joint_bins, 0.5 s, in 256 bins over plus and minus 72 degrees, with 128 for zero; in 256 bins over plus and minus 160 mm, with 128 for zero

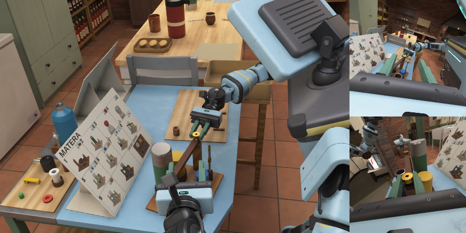R joints 76 58 -71 113 -32 26 -84, 468 -95 179, 19 97 -15, 98 -20 0, 26. L joints 43 51 17 117 -49 75 -36, 407 281 384, 20 -98 -7, -98 -21 4, 57. Torso joints 431. Base. Camera 254 812 909, 25 -78 -57, -96 -25 -8

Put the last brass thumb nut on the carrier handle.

128 128 128 127 128 129 128 93 128 128 128 128 128 128 128 132 128 128 128 128
